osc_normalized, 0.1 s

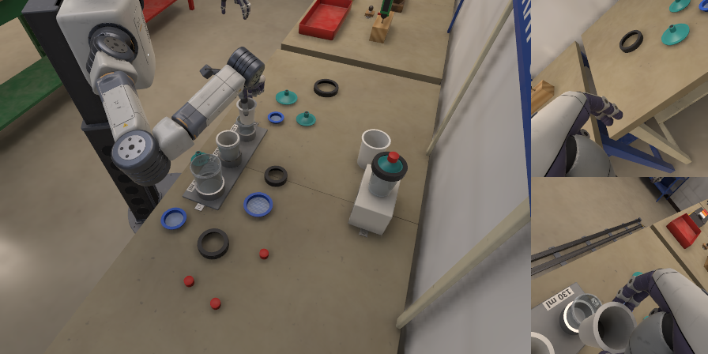R 420 -266 1090, 0 0 -100, 21 98 0, 50, tips 15 13 124, 23 78 125, 6 77 125, -10 41 61, -21 40 55. L 451 330 1092, 0 0 -100, -84 55 0, 88, tips 15 5 124, 24 -98 126, 6 -98 125, -10 -40 66, -22 -39 59. Base. Camera 342 -1063 1731, 10 62 -78, 99 -17 -1

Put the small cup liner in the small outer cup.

[-0.001, 0.083, -0.026, -0.004, -0.006, 0.144, 0.27, 0.000, 0.000, 0.000, 0.000, 0.000, 0.000, 0.000, 0.000, 0.000, 0.000, 0.000, 0.000, 0.000, 0.000, 0.000, 0.000, 0.000, 0.000, 0.000, 0.000, 0.000, -0.82, 0.000, 0.000, 0.000, 0.000, 0.000, 0.000, 0.000, 0.000, 0.000, 0.000, 0.000, 0.000, 0.000, 0.000, 0.000, 0.000, 0.000, 0.000]
